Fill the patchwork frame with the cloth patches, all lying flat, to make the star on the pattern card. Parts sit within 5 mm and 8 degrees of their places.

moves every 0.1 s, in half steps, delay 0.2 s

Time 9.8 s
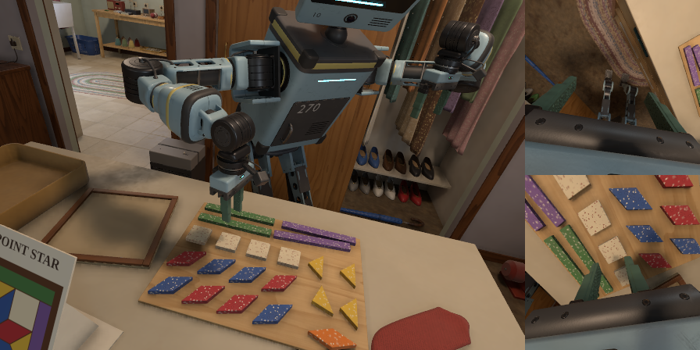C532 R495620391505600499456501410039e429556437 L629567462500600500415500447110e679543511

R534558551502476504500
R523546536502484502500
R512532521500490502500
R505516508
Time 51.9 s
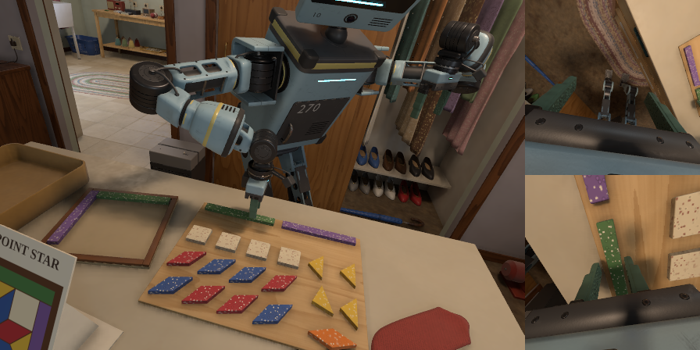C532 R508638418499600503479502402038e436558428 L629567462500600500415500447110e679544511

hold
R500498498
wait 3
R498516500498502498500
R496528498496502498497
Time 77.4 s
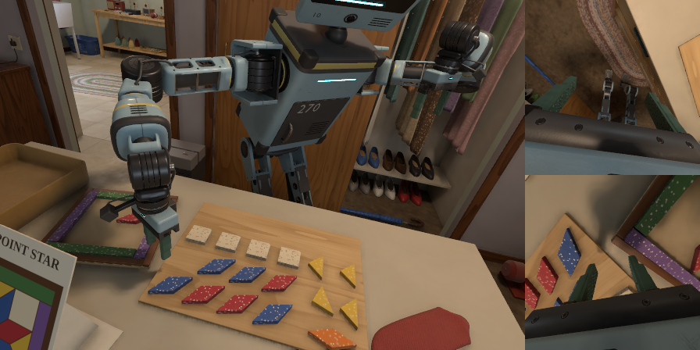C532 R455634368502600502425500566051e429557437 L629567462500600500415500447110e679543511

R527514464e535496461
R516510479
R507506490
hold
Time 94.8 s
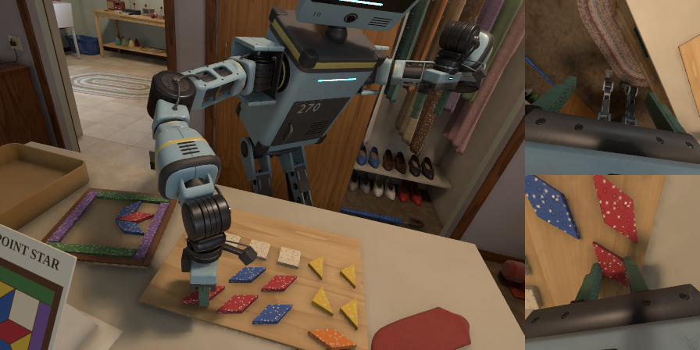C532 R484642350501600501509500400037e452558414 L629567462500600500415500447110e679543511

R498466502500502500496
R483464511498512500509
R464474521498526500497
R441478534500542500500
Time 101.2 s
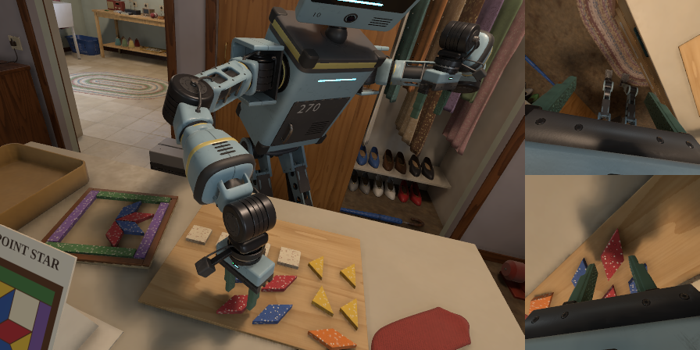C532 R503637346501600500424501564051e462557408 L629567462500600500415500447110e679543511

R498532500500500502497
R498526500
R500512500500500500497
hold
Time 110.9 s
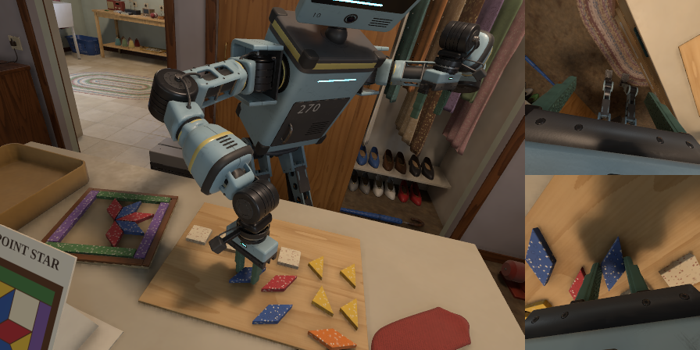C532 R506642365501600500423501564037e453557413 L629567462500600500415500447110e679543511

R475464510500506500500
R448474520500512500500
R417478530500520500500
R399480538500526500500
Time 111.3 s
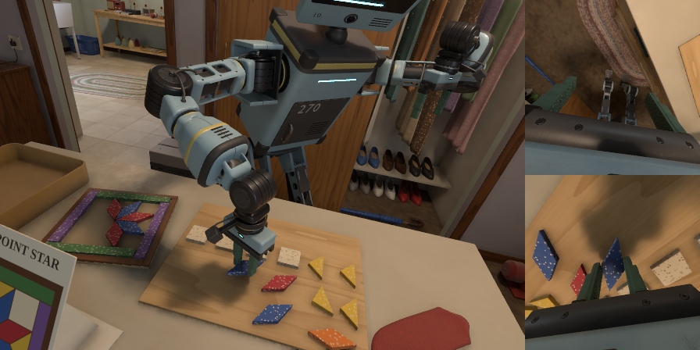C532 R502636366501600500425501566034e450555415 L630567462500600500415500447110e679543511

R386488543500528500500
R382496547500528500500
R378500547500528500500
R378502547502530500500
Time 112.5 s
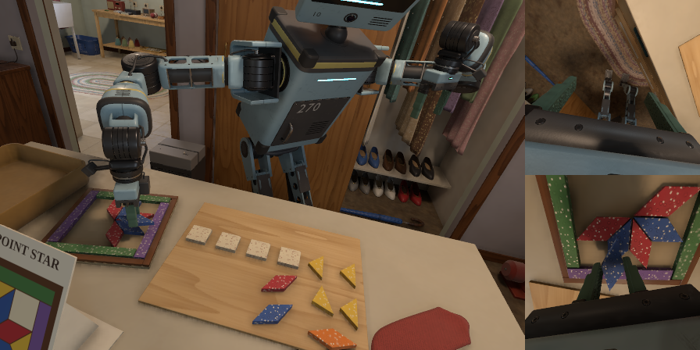C532 R429633394502600499478501598034e416561467 L629567462500600500415500447110e679543511

R409512535500522500500e498506530
R428518529502518502500
R455514517500512502500
R473510510
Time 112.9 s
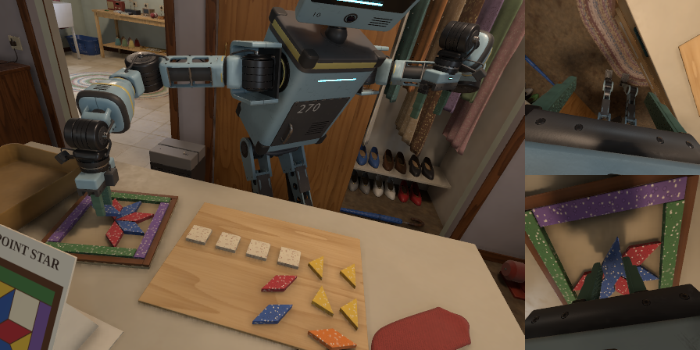C532 R407636402502600499496501600034e415562477 L629567462500600500415500447110e679543511

R488506505500502500500
hold
R500500500
hold
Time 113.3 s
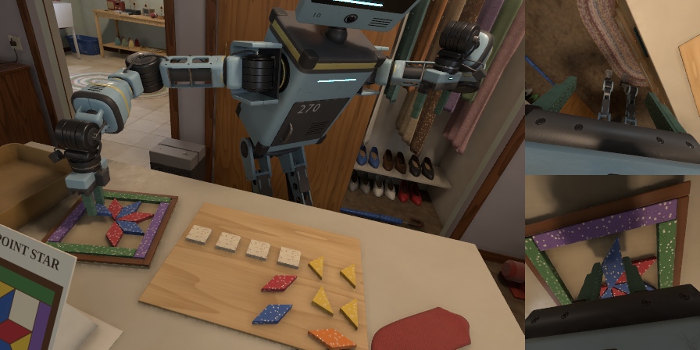C532 R402638404502600499500501600034e415562478 L629567462500600500415500447110e679543511

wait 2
R502504498
R502512496502500502500
R502520496
R500526500
R500520504
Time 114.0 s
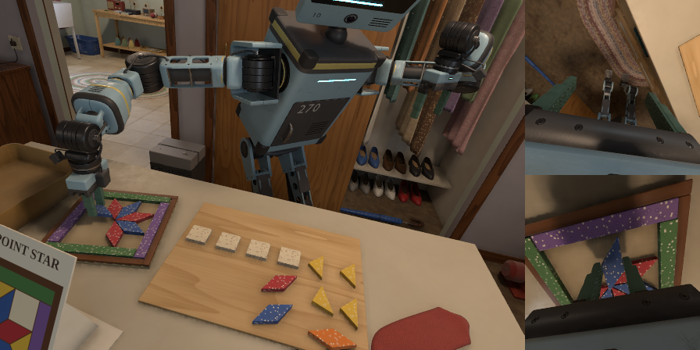C532 R402639404501600500500500600034e415562477 L629567462500600500415500447110e679543511

R499510508
hold
hold
hold
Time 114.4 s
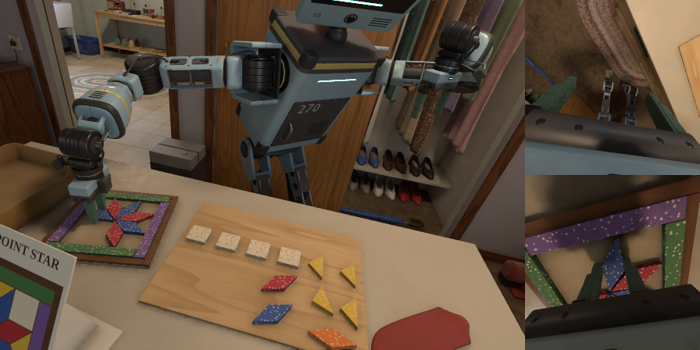C532 R402643404501600500500500600034e415563476 L629567462500600500415500447110e679543511

R500500500500500500509
hold
hold
hold
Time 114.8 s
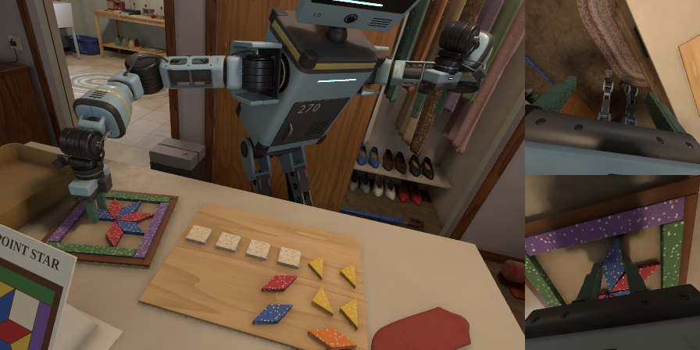C532 R402643405501600500500500600042e415563477 L629567462500600500415500447110e679543511

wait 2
R500482500e500502506
R504466498500498500508
R525466490500496500500
R550476482500490500500
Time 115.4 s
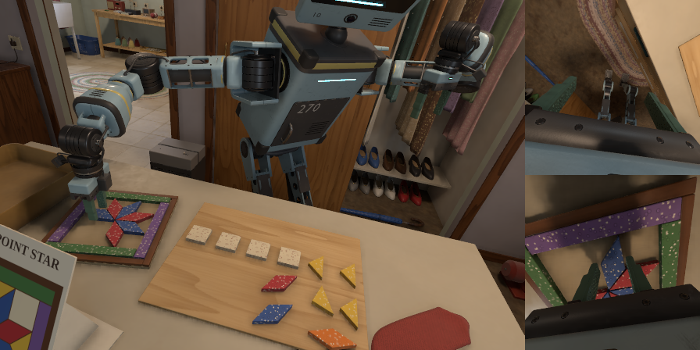C532 R402640404501600500500500600043e415563477 L629567462500600500415500447110e679543511

R574480472500484500500e501498486
R593482465500480498500
R606488458500478498500
R612494458502478500500
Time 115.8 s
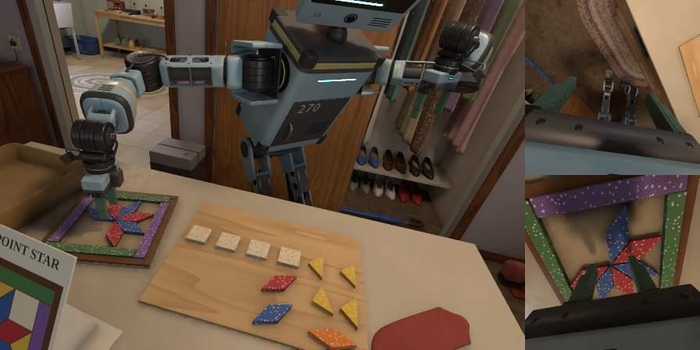C532 R414635400501600500491500600051e415561476 L629567462500600500415500447110e679543511

R616500457502478500500e509500438
R614502457500478498500
R614500457500476498500
R616500459500476500500
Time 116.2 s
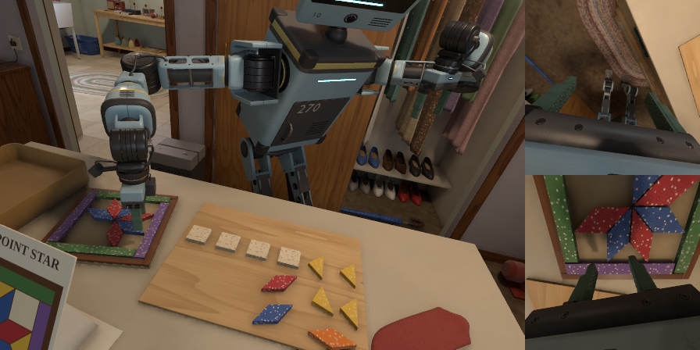C532 R438633391501600501475500597051e417560465 L629567462500600500415500447110e679543511

R616500459500476500500
R616500457500476498500
R614500459500476498500
R616500459500476498500
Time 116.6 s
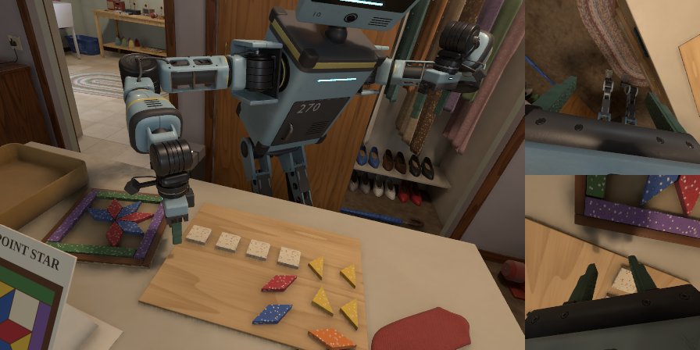C532 R463633383500600501458499591051e422558448 L629567462500600500415500447110e679543511

R614498459500478500500
R614498459500478500500
R614500459500476500500e578488420
R614500459500476498500e586486424
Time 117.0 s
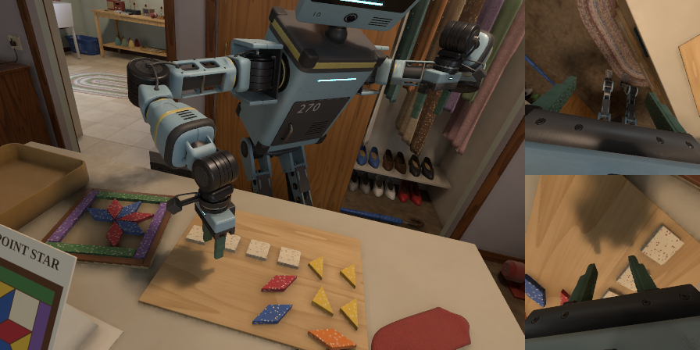C532 R487633374500600502443499582051e434556430 L629567462500600500415500447110e679543511

R612502458500478498500e589488433
R601510464500480500500
R585514470500482500500
R568516475500486498500
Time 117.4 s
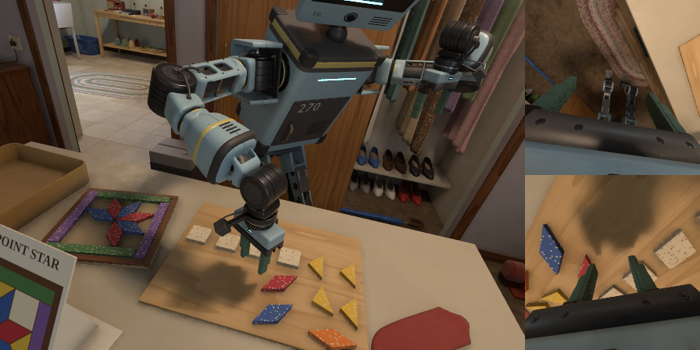C532 R511634366500600502430499571051e452554413 L629567462500600500415500447110e679543511

R545516483500490498500
R527510490
R510506497
hold
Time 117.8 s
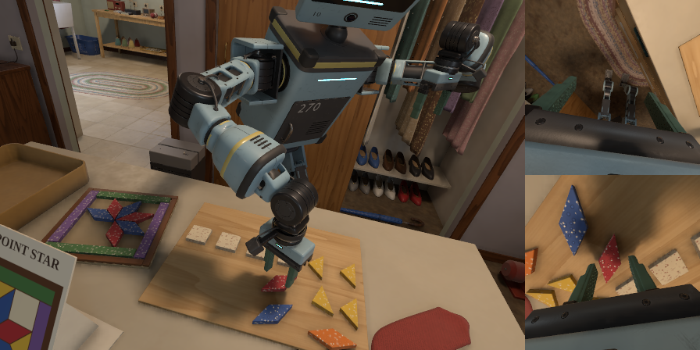C532 R524637361501600503424499564051e467555406 L629567462500600500415500447110e679543511

hold
hold
R498516498498498502500
R498530496496498502497
R498526498
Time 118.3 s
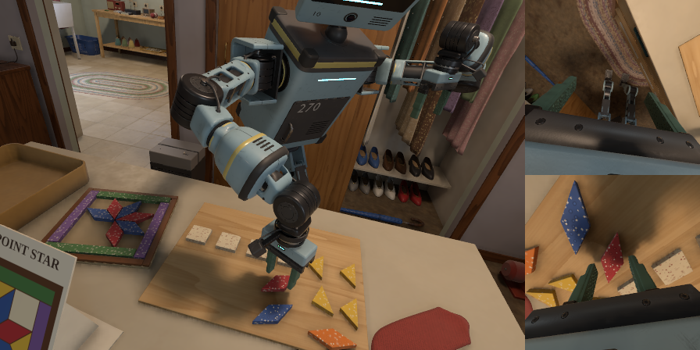C532 R525637361501600503424499565051e468556405 L629567462500600500415500447110e679543511

R498512498498500500497
hold
R500500500
R500500500500500500497
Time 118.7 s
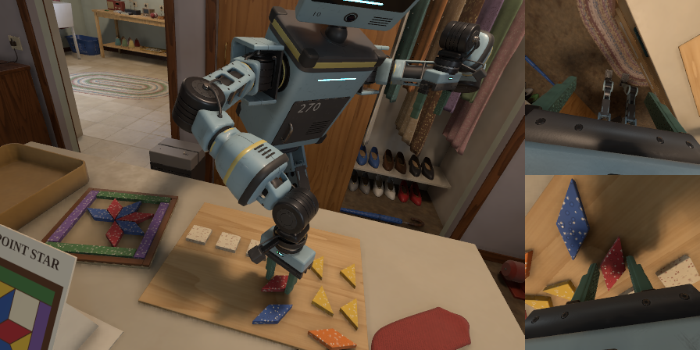C532 R524642360500600501423500564045e469557405 L629567462500600500415500447110e679543511

hold
R500500500500500500497
hold
R500500500500500500497
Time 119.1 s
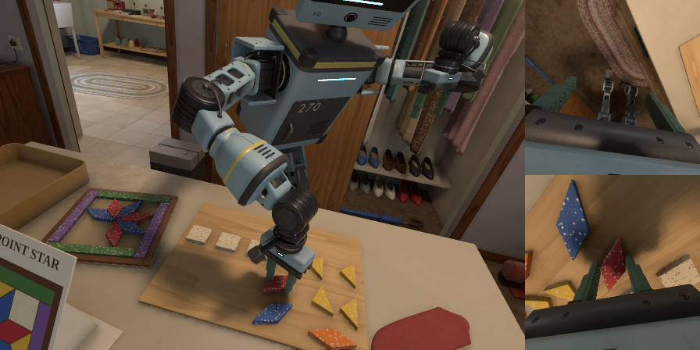C532 R524642360500600500423500564042e469557405 L629567462500600500415500447110e679543511

hold
hold
hold
R500482500500500500497
R496466502500500500496
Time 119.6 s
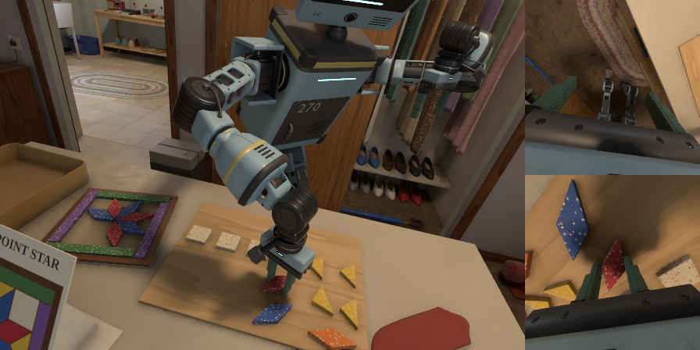C532 R524642360500600500423500564037e469557405 L629567462500600500415500447110e679543511

R475464508500502500509
R447474516500502500497
R416478522500502500496
R393480530500502500509
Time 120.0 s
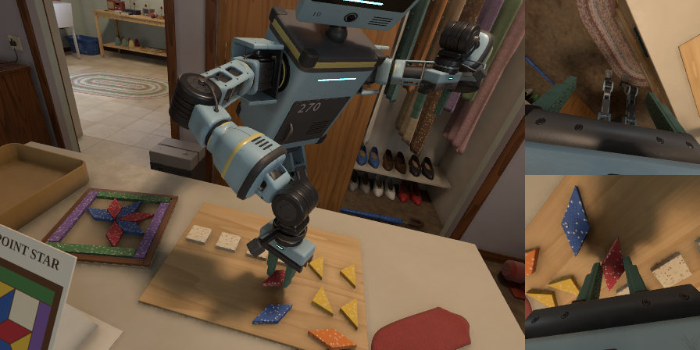C532 R522637361500600500423500564035e465555406 L630567462500600500415500447110e679543511

R381488533500502500497
R375496536502502500496
R373500536502504500509
R375500534500504500509
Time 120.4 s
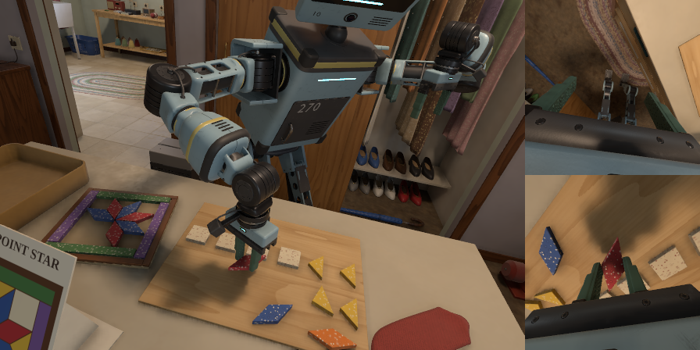C532 R501633367501600500424501565034e447554417 L629567462500600500415500447110e679543511

R373500534
R371500536500502500500e441512586
R373502536500504500500e451516588
R373502536e457516583
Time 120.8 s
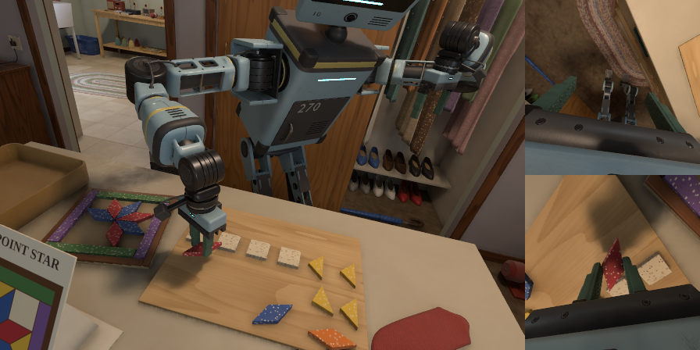C532 R474633374501600500426501567033e430556434 L629567462500600500415500447110e679543511

R373500536500502500500e466512576
R373502538502504502500e473510570
R373500536e479508563
R375500534500502500500e484506555
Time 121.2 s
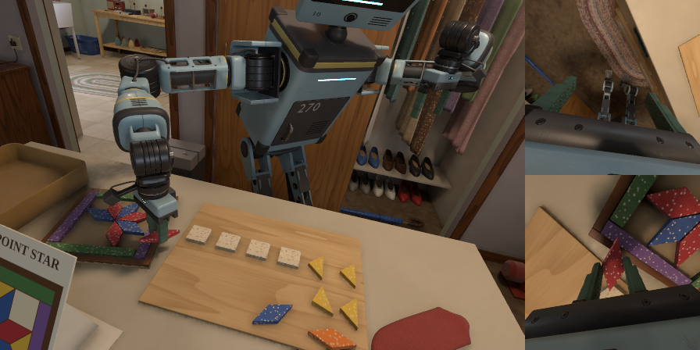C532 R447633381502600499427502568034e421559452 L629567462500600500415500447110e679543511

R379502535500504500500e488506545
R387508533e491506533
R406512527e494504520
R424516520500502502500e497502510
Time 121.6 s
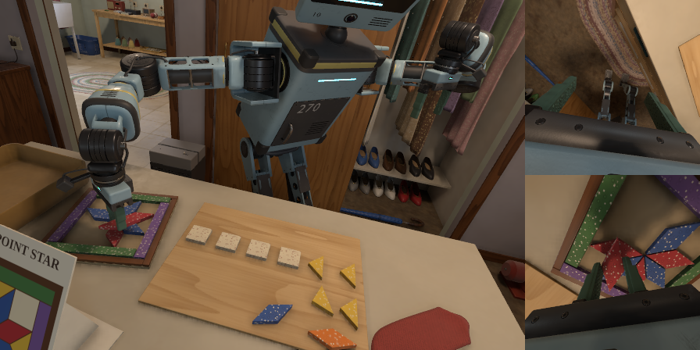C532 R420634389502600500429502570034e417561464 L629567462500600500415500447110e679543511

R451516512e498502502
R471512510e502506502
R488504503e500502500
hold
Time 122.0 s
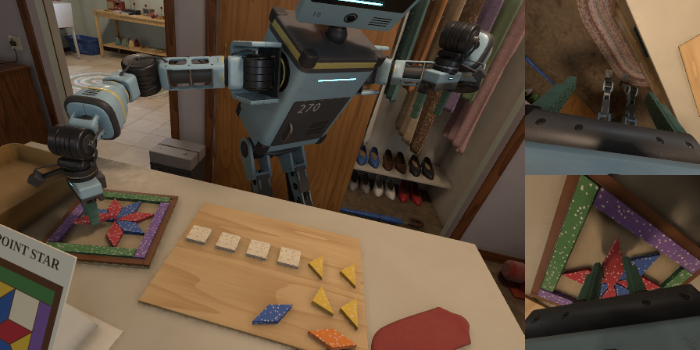C532 R404637393501600499430501571034e417561467 L629567462500600500415500447110e679543511

R500500500
hold
hold
hold
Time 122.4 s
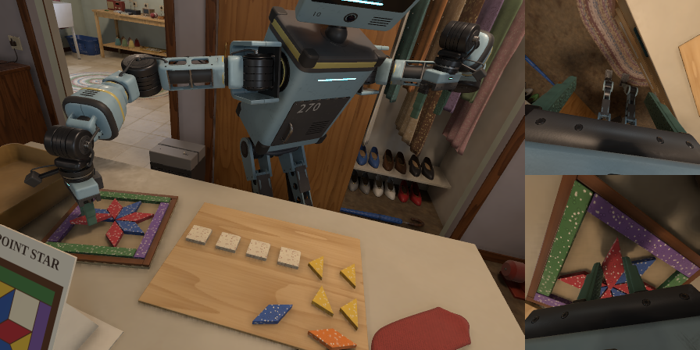C532 R402637394501600499429501571034e417562467 L629567462500600500415500447110e679543511

R500506500
R500512498
R500522498
R500526500
R500520502
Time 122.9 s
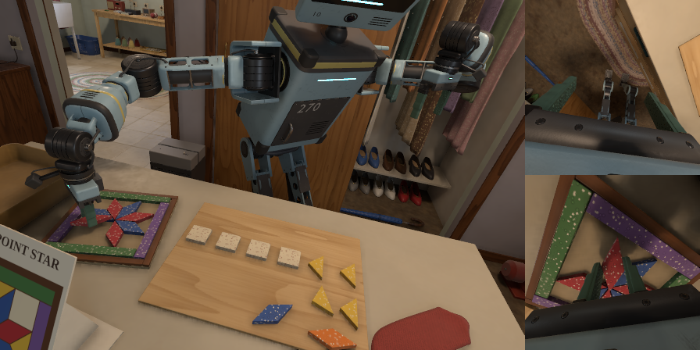C532 R402639393501600499430501571034e417562467 L629567462500600500415500447110e679543511

R502508502
R500502502
R500500502
hold
